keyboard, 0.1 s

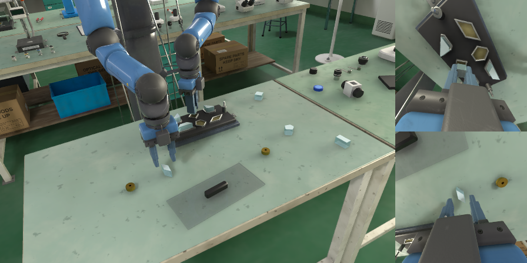R -136 537 647, 0 100 0, -92 0 -39, 40. L -57 527 907, 0 100 0, -32 0 -95, 21. Base. Camera 596, -4 57 82, 100 7 0

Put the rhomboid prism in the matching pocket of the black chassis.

R> f6 L> f3 x20
